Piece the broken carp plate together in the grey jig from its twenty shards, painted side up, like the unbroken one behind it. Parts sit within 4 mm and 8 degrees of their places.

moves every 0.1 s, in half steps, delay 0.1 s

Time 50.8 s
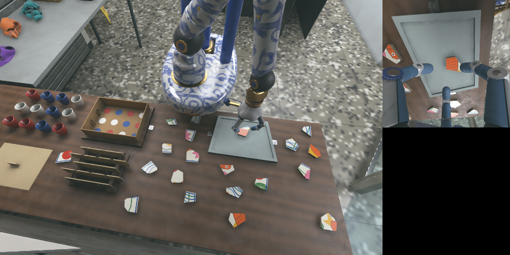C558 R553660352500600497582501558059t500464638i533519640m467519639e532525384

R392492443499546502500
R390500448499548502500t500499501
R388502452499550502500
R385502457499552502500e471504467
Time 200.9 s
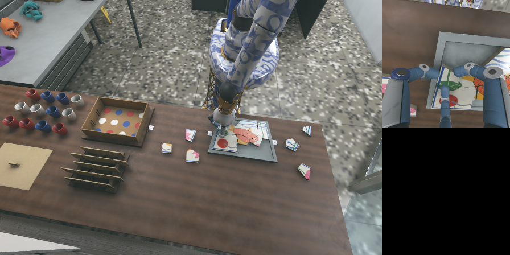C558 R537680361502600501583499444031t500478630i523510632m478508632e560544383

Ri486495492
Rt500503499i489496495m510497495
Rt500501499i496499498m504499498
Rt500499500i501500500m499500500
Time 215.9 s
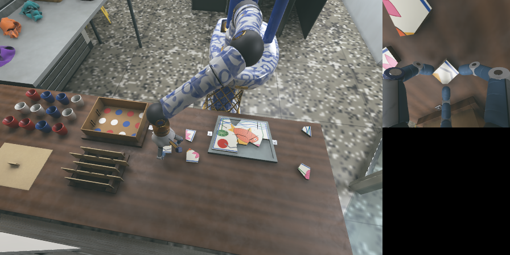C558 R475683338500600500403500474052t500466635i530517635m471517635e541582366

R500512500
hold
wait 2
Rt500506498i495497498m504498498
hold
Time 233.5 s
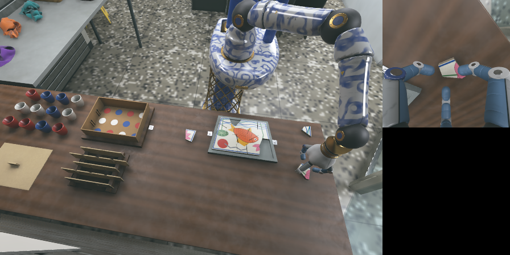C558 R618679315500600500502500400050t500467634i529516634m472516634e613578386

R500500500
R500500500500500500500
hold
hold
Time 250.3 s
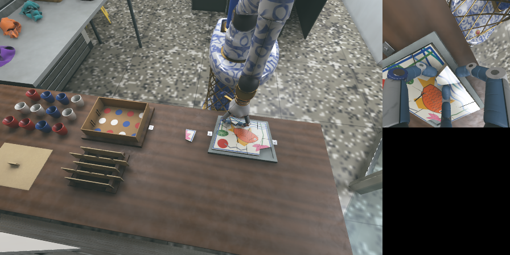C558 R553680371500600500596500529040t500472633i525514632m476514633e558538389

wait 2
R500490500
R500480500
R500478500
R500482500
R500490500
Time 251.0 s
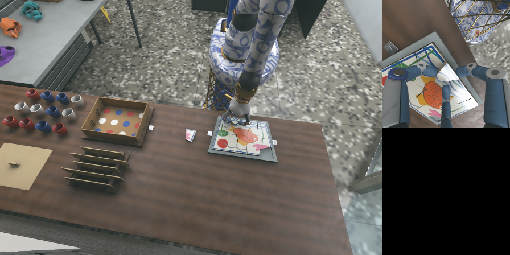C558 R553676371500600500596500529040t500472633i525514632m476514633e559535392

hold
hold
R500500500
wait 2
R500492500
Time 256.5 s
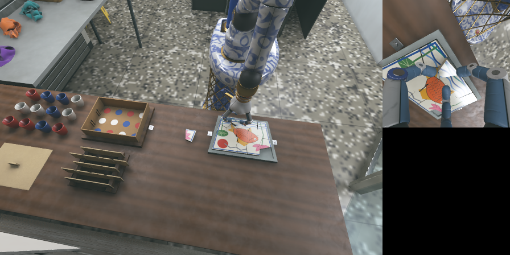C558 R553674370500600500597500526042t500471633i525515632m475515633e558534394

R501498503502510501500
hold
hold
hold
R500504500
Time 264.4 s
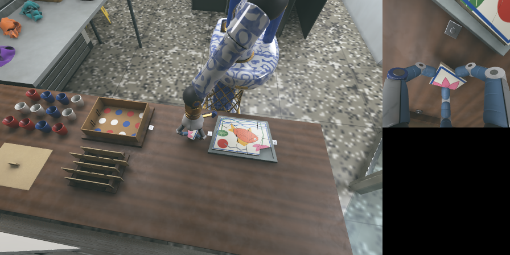C558 R508678353500600500470500405040t500471632i524512632m475513632e556551377

R610484466499552502500e604498507
R611494467500556500500e600506508
R611498467498560499500e595512512
R610500466498562499500
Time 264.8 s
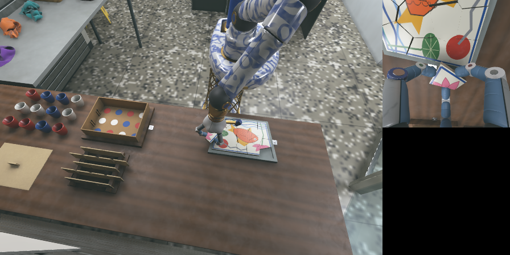C558 R531675347500600500436500423040t500471632i524512632m475513632e577552379

R610500466498562499500
R610498466498562499500
R611498467498562499500
R612500465498560499500e582532528
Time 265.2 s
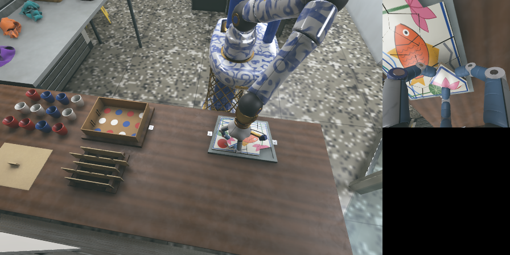C558 R554674340500600500409500458040t500471632i524512632m475513632e595556384

R612502465498556499500
R602504469498546499500
R584506474498534499500
R561510481498524499500
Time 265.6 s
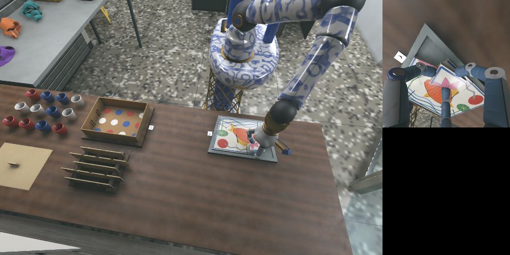C558 R576675333500600500400500493040t500471632i524512632m475513632e608563389

R541512488498514499500
R518508495
R505502498
hold
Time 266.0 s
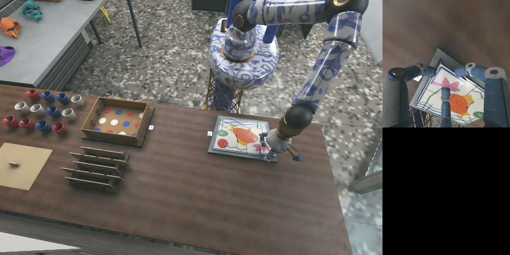C558 R584677331500600500400500502040t500471632i524512632m475513632e611565390

hold
hold
R499502502
R504504502
R504506502
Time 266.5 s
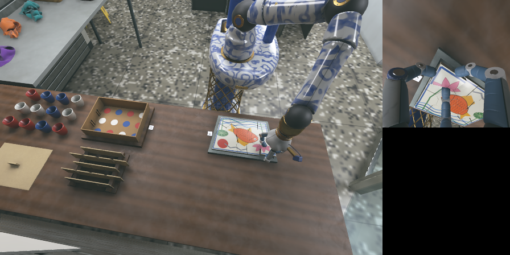C558 R584678331500600499400500502040t500471632i524512632m475513632e611565390

R502506501
R500506500i486494492m514494493
R500506500
R499504502
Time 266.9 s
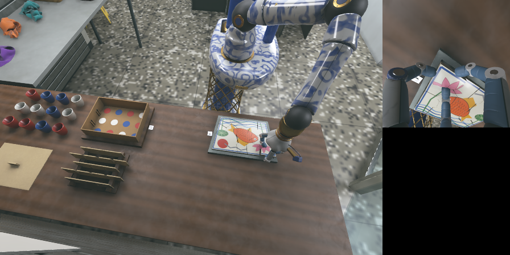C558 R584679331500600499400500502040t500471632i524512632m475513632e611566390

R497502503
hold
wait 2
R500500500t500504499i493497497m507497497
Rt500500501i499500500m501500500
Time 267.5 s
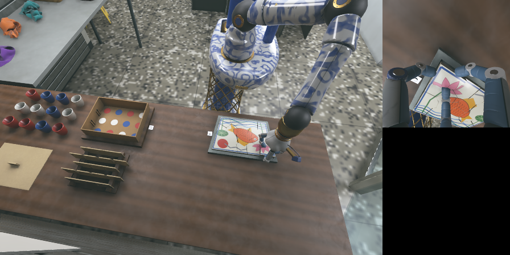C558 R584679331500600499400500502040t500471632i524513632m475513632e611566390

Rt500499500i501500500m499500500
Rt500498499i502501500m498501500
Rt500498499i502501500m498501500
Rt500497501i502501500m498501500
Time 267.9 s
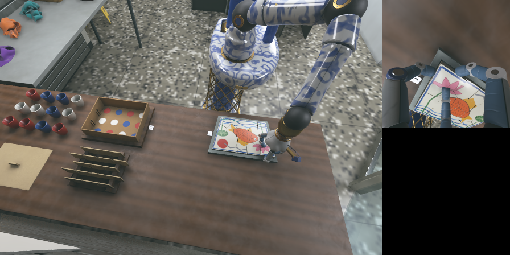C558 R584680331500600499400500502043t500470632i526513633m474514633e611566390

Ri503502501m497502501
Ri502502501m498502501
Ri502502501
hold
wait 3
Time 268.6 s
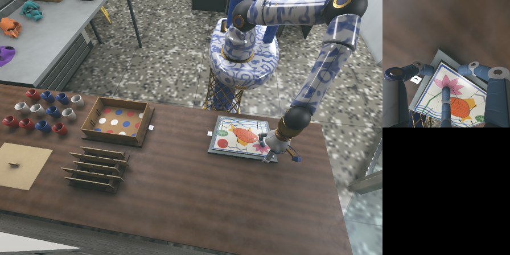C558 R584679331500600499400500502050t500467634i529516634m471516634e611566390

hold
R500492500t500497504i504503506m495503506
R500484500t500491511i509506513m491506513
R499468502t500489512i510506512m490506512e506488511
R500450500t500492508i507504507
R503422499
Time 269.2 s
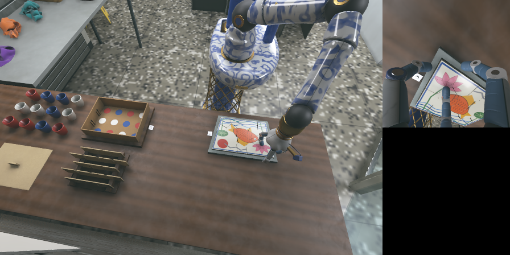C558 R584673331500600499400500502074t500456646i539522646m461523646e611563392

R501404498502500501500t500499500
R500400500t500498500
R500410500
R500430500e496472524
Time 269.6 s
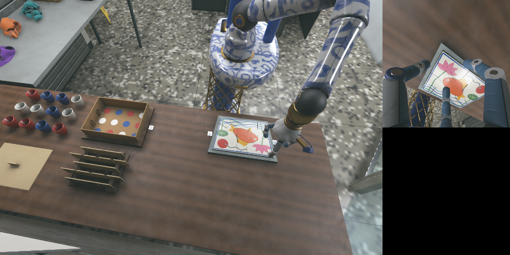C558 R584656331500600500400500502076t500455647i540523647m460523647e609552399

R498452499e498484514
R501476498e499494506
hold
R500500500
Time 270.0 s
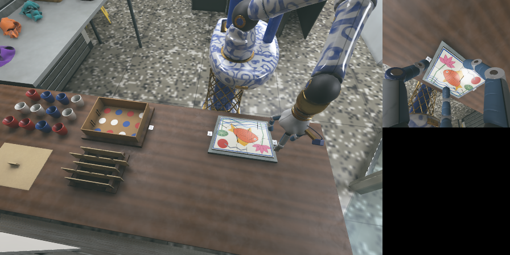C558 R584647331500600500400500502076t500454647i540523647m460523647e609550401

hold
hold
hold
hold
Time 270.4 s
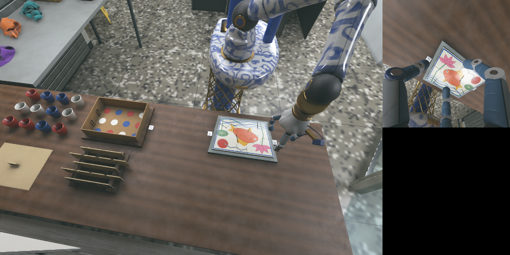C558 R584647331500600500400500502076t500454647i540523647m460523647e609550401

hold
hold
hold
hold
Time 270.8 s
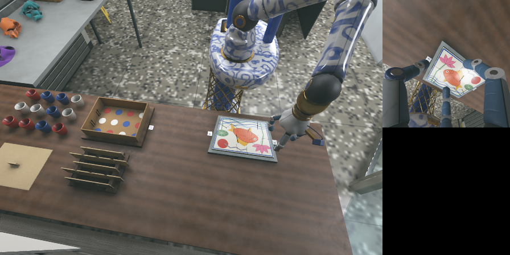C558 R584647331500600500400500502076t500454647i540523647m460523647e609550401

done
